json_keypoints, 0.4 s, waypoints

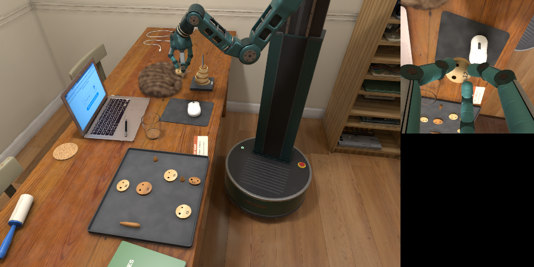R 254 -418 218, 0 0 -100, 0 100 0, 25, tips 0 -28 153, 8 5 153, -22 13 153. Base. Camera 1244 135 827, -67 -32 -67, -42 91 -2
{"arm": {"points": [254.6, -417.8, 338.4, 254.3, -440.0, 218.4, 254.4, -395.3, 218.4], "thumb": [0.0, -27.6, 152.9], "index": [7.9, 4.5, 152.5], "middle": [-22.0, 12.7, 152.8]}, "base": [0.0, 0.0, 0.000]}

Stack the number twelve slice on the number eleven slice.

{"arm": {"points": [255.7, -417.8, 338.2, 255.3, -432.7, 218.2, 255.3, -402.7, 218.2], "thumb": [0.0, -19.1, 149.9], "index": [-0.7, -0.5, 147.6], "middle": [-13.1, 7.7, 149.4]}, "base": [-99.0, -0.2, 0.005]}
